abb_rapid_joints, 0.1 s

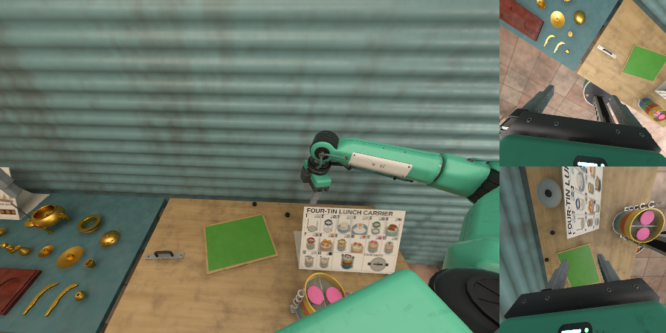R joints 68 73 -74 118 -98 89 147, 479 -385 400, 0 0 -100, -97 22 0, 57. L joints -27 131 26 100 125 -77 25, 547 402 621, 0 0 -100, 0 -100 0, 110. Torso joints 908. Base. Head -20 40. Camera 133 -30 908, 72 -26 -65, -34 -94 0
T_ROB_R: MoveAbsJ [68.2,73.0,-74.3,117.9,-98.1,88.5,147.0], vmax, fine, tool0;
T_ROB_R: g_MoveTo 57.0;
T_ROB_L: MoveAbsJ [-26.8,131.5,25.6,100.5,125.1,-76.9,25.4], vmax, fine, tool0;
T_ROB_L: g_MoveTo 110.0;
Set_torso [907.7];
Set_base [0.0,0.0,0.0];
Set_head [-20.0,40.1];

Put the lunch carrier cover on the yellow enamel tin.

T_ROB_R: MoveAbsJ [68.2,73.0,-74.3,117.8,-98.1,88.5,146.9], vmax, fine, tool0;
T_ROB_L: MoveAbsJ [-26.9,131.6,25.6,100.4,125.1,-76.9,25.4], vmax, fine, tool0;
Set_base [-22.7,-56.4,1.9];
Set_head [-19.9,40.1];
